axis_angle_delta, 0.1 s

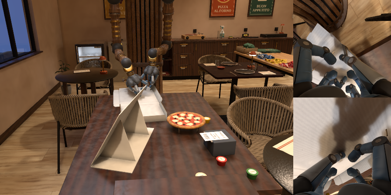R 514 30 17, -8 33 -94, -24 91 34, 12, tips 0 2 177, 34 0 132, 0 34 132, -35 -1 132. L 360 103 48, 2 -8 -100, -26 96 -9, 14, tips 0 -1 178, 34 0 132, 0 -34 132, -34 0 132. Base. Camera 2278 300 624, -94 -11 -33, -11 99 -2

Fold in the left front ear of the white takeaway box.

right position: -0.5 0.2 -1.0; rotation: -0.38 0.88 0.27 0.5; gripper: 2.7; thumb: 0.0 -1.4 0.7; index: 0.0 0.0 0.0; middle: 0.0 0.0 0.0; ring: 0.0 0.1 0.1
left position: 0.1 0.0 0.0; rotation: 0.48 -0.76 0.44 0.1; gripper: 1.5; thumb: 0.0 0.0 0.0; index: 0.0 0.0 0.0; middle: 0.1 0.0 0.0; ring: 0.0 0.0 0.0
base: 0.0 0.0 0.0
